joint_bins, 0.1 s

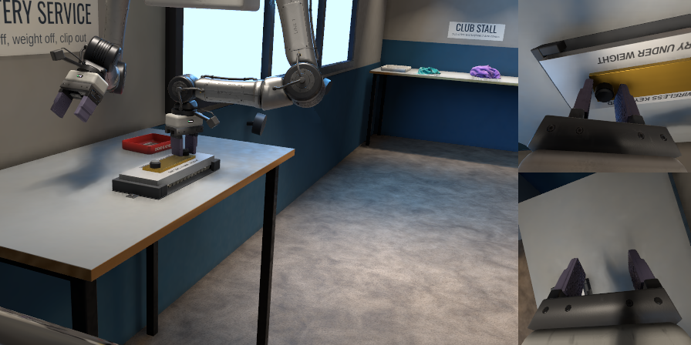R joints -2 10 -26 118 -18 -81 -141, 437 -160 192, 63 -14 -77, -22 -97 0, 70. L joints 19 23 -87 112 20 -90 -30, 187 28 66, 0 0 -100, 89 -45 0, 37. Torso joints 608. Base. Camera 1587 646 442, -93 -26 -27, -29 96 5

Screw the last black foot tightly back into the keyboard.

128 128 128 128 128 128 128 189 117 126 142 127 122 124 160 100 128 128 128 128
